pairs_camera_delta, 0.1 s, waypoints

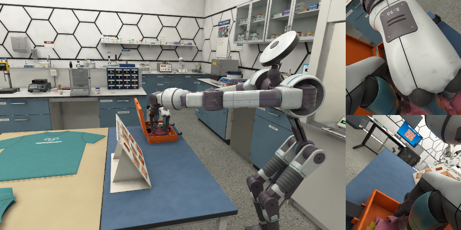R -59 103 1659, -10 99 -2, 10 -1 -99, 0, tips 20 48 154, 34 62 155, 10 64 155. L -141 103 1657, -4 100 1, 33 3 -94, 0, tips 22 -49 153, 34 -66 155, 8 -56 152. Base. Camera 1445, 3 -96 -28

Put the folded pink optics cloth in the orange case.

R: position x=+1 y=+12 z=-12 rotation rx=-2.9 ry=-0.4 rz=+0.0 grip=+1 thumb thumb_x=+3 thumb_y=+22 thumb_z=-8 index index_x=-3 index_y=-9 index_z=-4 middle middle_x=-2 middle_y=-10 middle_z=-5 | L: position x=+2 y=+12 z=-11 rotation rx=-2.8 ry=-0.1 rz=-1.0 thumb thumb_x=+2 thumb_y=-18 thumb_z=-7 index index_x=-2 index_y=+10 index_z=-4 middle middle_x=-1 middle_y=+4 middle_z=-2 | base forward=+0 left=+0 turn_left=+0.0
